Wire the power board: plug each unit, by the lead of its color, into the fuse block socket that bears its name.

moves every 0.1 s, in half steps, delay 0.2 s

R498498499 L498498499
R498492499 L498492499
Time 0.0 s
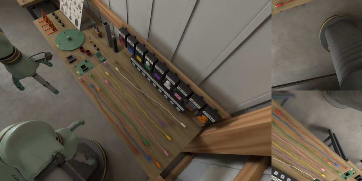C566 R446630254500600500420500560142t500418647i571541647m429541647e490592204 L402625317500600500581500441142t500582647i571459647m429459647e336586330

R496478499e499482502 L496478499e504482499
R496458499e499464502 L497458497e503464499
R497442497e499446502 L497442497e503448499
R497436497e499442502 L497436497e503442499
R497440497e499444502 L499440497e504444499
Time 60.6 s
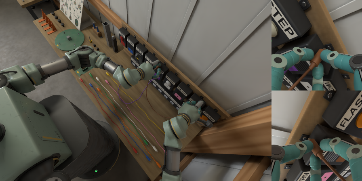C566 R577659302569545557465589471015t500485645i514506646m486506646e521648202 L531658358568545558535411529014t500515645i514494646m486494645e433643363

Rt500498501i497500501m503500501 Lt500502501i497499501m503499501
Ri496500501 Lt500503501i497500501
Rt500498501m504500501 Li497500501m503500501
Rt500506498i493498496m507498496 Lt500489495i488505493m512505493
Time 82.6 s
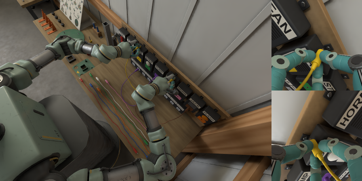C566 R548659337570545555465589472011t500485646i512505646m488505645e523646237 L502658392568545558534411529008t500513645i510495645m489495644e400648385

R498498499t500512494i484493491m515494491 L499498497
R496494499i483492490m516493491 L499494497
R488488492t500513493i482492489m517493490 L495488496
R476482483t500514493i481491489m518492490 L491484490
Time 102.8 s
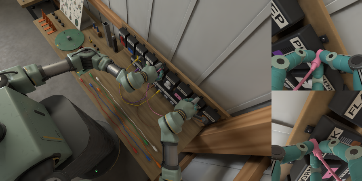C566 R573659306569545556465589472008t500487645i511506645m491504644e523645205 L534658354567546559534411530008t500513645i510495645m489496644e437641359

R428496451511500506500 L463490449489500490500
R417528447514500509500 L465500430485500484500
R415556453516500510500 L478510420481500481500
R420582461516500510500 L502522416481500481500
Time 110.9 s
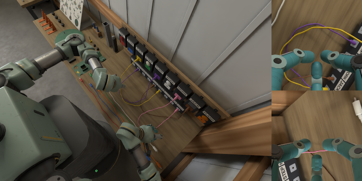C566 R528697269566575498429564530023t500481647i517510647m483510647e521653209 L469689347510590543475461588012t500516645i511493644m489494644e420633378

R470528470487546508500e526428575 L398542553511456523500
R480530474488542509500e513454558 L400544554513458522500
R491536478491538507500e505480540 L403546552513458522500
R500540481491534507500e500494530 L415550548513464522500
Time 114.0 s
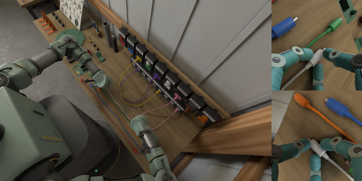C566 R530721253542577452450564558019t500480647i516506645m485506645e524648220 L430721372459577549451436559019t500520647i515494645m484494645e405647383

Rt500501500i499504501m500503501 Lt500499499i500497501m500497501
Rt500504498i496502499m504501499 Lt500495498i495499499m504499499
hold
hold
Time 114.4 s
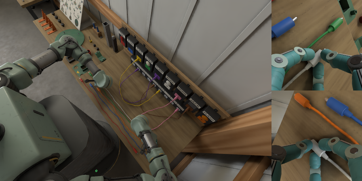C566 R530722253542577452450564558014t500484647i514504646m487504646e524648220 L430721373459577549451436559014t500516647i514496645m486495645e405647383

hold
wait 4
R497494497 L498494499
R496476499 L499476497
R493460502 L501460496
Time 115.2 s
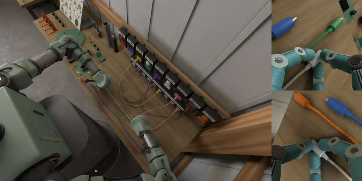C566 R530722253542577452450564558013t500485646i513504645m487504645e524648220 L430721373459577550451436559012t500514647i513495645m487495645e405647383

R492450504 L502450494
R492456504 L500458494
L498474495
R496486501
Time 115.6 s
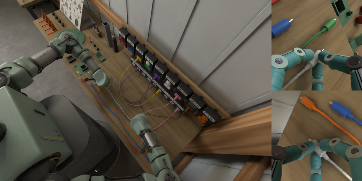C566 R530715254542577452450564558012t500487645i514506646m487505646e525642221 L431715372459577550451436559011t500511646i513494646m487494645e406640385

hold
hold
hold
R476474485t500502499i495499497m505499497 L481472481t500498499i494502498m506502498
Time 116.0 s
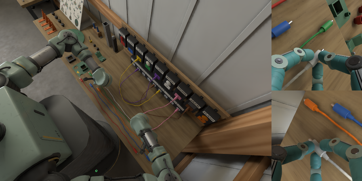C566 R529714254542577451450564558012t500487645i514506646m487505646e526641221 L431714372459577549451436559011t500511646i513494646m487494645e407639385

R455448471i494499497m506499497 L463446461
R436422460501498498500 L447422445500502500500i494502497e516428503
R431412461498494499500e510426501 L449412441500506500500e522422499
R448412484498486499500 L476416453500514500500i493502497m507502497e526428492
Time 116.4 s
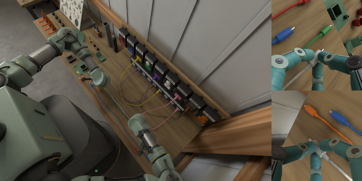C566 R524708250542577452450564558011t500489645i513506645m488505646e527635220 L427707367460577550451436559010t500510645i513494646m487494646e408632385

R472420513498478499500 L512422472502524501500i494502497e533436486
R502428547498466499500e504440536 L551432493501536503500
R523436572498458499500e501452539 L578438507501542503500e529454483
R534438584498454499500e499458533 L591440513502548501500i493501497e524454485
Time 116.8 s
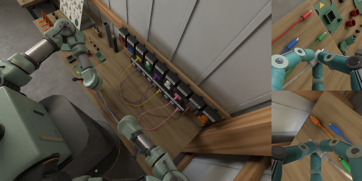C566 R518694251548577457443564552011t500489645i513506645m488505646e528623223 L427694361466576555459436564010t500510645i513495646m487494646e413621384

R538440590501452498500e499468525 L596440517500548500500e518456485
R538440590501450498500e499476515 L596442517503550499500e512464491
R538440590501450498500e497484514 L596442517503550499500
R536440589501450498500e499494508 L596440515503550499500e501490498
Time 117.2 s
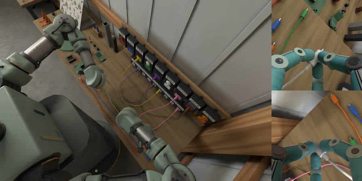C566 R525685266558576471432565534011t500489645i513506645m488505646e528616228 L443685364482576562478435573009t500510645i512494646m487494646e417613381

R535440591501450498500 L599440514500550500500m507501497e501496498
R535440593501450498500 L602440513500550500500e499512502
R532440594501450498500 L603440509501550498500e502518501
R529440597501450496500 L604440505503550499500e504522499
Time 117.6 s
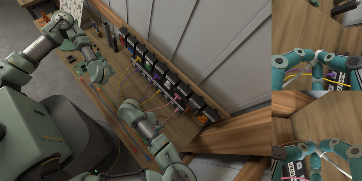C566 R531675282564576489425565513011t500489645i513506645m488505646e528616229 L461675367500576565500435576009t500510645i512494646m487494646e417611380

R526438600501450496500 L606440502503550499500
R522438604501450498500 L610440497503552499500
R521436607499450497500 L611438493501552498500
R518438610499450497500 L613436492501550498500
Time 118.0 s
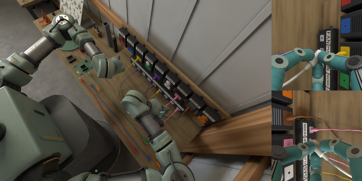C566 R537665300565576508425566492011t500489645i513506645m488505646e528621231 L480665368519575563522434572009t500510645i512494646m487494646e419615380

R516438610501450496500 L614436490503550499500
R514438609501450496500 L612438489503550499500
R516444603501452498500 L610442490503548499500
R523460591501456498500 L596458500503542499500
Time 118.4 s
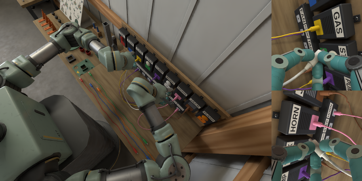C566 R540655319561575526431566471011t500489645i513506645m488505646e527625239 L500655367536575555541434563009t500510645i512494646m487494646e424623376

R531480575501464498500 L583478513501536498500
R537500558501470498500 L565500525501530496500
R540512544501478496500 L551514531501524496500
R529520527501484498500 L531520526501518498500
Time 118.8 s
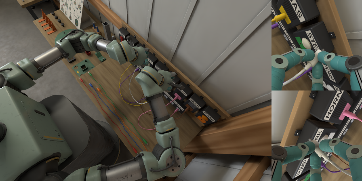C566 R545651333554575538439566456011t500489645i513506645m488505646e525628245 L516650368547575546554434552009t500510645i512494646m487494646e429628372

R516520514 L516522514m508501497
R505522504 L504522506i493500497
R500520500 L498524499501502498500
R496516499 L496518499
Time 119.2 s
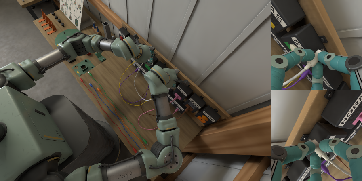C566 R549655337551575542443567452011t500489645i513506645m488505646e524632245 L521654372551575543557434548009t500510645i512494646m487494646e428631371

Lt500501500m508502496
hold
hold
Lt500499500m507501497
